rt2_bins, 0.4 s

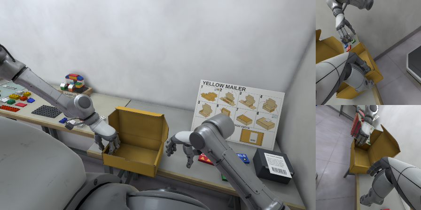R 518 -218 908, 0 0 -100, 51 86 0, 71, tips 11 7 134, 25 94 135, 6 95 135, -12 95 132. L 519 92 849, 0 0 -100, -1 100 0, 12, tips 16 -36 134, 25 -65 136, 7 -64 136, -11 -64 131. Base. Camera 4 -243 1437, 84 20 -50, 26 -96 6

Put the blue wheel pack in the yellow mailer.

0 165 67 126 128 128 72 80 128 128 128 128 128 128 128 128 128 128 128 128 128 128 128 128 128 128 255 128 127 127 128 131 127 128 130 128 128 134 128 128 128 128
